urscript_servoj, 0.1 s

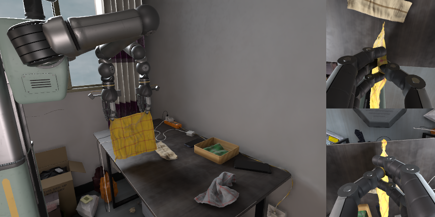R joints 106 3 -103 129 -71 5 118, 297 17 1013, 0 0 -100, -12 99 0, 0, tips 0 -4 146, 23 -3 145, 0 11 150, -23 -3 145. L joints 113 12 -120 104 -60 16 -84, 490 35 1014, 0 -1 -100, 11 -99 1, 0, tips 0 6 145, 23 -1 145, 0 -10 149, -23 2 144. Torso joints 811. Base. Camera 147 -872 1255, 43 87 -23, 89 -45 -4
servoj([1.8495, 0.0600, -1.8022, 2.2595, -1.2326, 0.0791, 2.0647]) # right
rq_move(255) # right
set_thumb([0.000, -0.004, 0.146]) # right
set_index([0.023, -0.003, 0.145]) # right
set_middle([0.000, 0.011, 0.150]) # right
set_ring([-0.023, -0.003, 0.145]) # right
servoj([1.9728, 0.2070, -2.0975, 1.8094, -1.0503, 0.2774, -1.4627]) # left
rq_move(255) # left
set_thumb([0.000, 0.006, 0.145]) # left
set_index([0.023, -0.001, 0.145]) # left
set_middle([0.000, -0.010, 0.149]) # left
set_ring([-0.023, 0.002, 0.144]) # left
set_torso([0.811])
set_base([0.000, 0.000, 0.0000])

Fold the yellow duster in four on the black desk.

servoj([1.8490, 0.0601, -1.8031, 2.2573, -1.2324, 0.0789, 2.0625]) # right
set_thumb([0.000, 0.007, 0.141]) # right
set_middle([0.000, -0.004, 0.145]) # right
set_ring([-0.023, -0.002, 0.145]) # right
servoj([1.9668, 0.2040, -2.1016, 1.8006, -1.0475, 0.2750, -1.4683]) # left
set_thumb([0.000, -0.003, 0.141]) # left
set_middle([0.000, 0.003, 0.145]) # left
set_base([0.000, 0.000, 0.0002])
